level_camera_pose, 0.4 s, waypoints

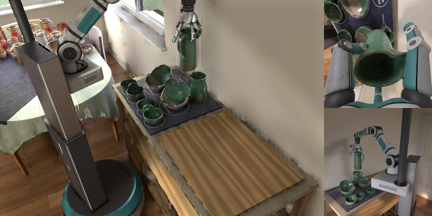R 116 624 1475, 0 100 0, 79 0 -62, 79, tips 0 -47 145, 90 -29 145, 29 40 146, -26 38 146, -100 -32 140. Base. Camera 1900, -4 61 79, 100 6 0
R529656619500600500579500438079t500500500i500500500m500500500r500500500l500500500 B500500500

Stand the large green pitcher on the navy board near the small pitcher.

R522656642500600500598500479064t500529490m483474490r516476489
